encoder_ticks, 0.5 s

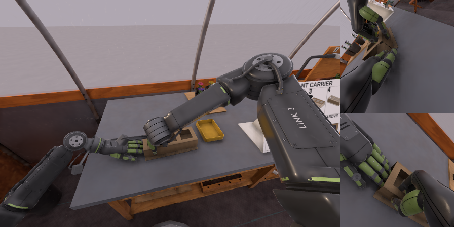R joints 111 17 -116 120 -113 69 -73, 404 -14 834, -13 0 -99, 99 3 -13, 0, tips 17 41 121, 17 52 122, 7 45 63, -10 43 56, -22 42 51. L joints 35 40 -36 102 89 -74 -53, 432 117 768, 5 -19 -98, -2 98 -19, 30, tips 55 -104 74, 27 -143 97, 4 -154 101, -18 -144 97, -40 -121 87. Torso joints 305. Base. Camera 103 -17 1285, 75 -16 -64, -21 -98 0
3314,2247,728,3409,767,2834,1215,0,17,41,121,17,52,122,7,45,63,-10,43,56,-22,42,51,2447,2504,1640,3210,3056,1209,1451,30,55,-104,74,27,-143,97,4,-154,101,-18,-144,97,-40,-121,87,305,0,0,2048

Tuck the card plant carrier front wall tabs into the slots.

3329,2238,727,3451,723,2866,1274,0,22,72,102,23,26,107,7,45,64,-11,43,56,-21,42,51,2463,2499,1607,3207,3013,1184,1475,15,55,-103,74,27,-139,102,7,-127,123,-18,-144,97,-40,-123,84,305,0,0,2048
